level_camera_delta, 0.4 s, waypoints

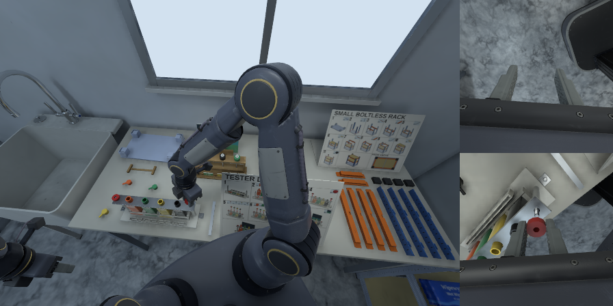R -156 634 266, -11 99 -11, 70 0 -71, 26. L -501 617 51, 0 100 1, 100 0 -9, 52. Base. Head -25 52. Camera 799, 0 79 61, 100 0 0

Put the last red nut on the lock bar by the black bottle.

R500510500499500501490 L500500500500500500500 B500500500 E501500
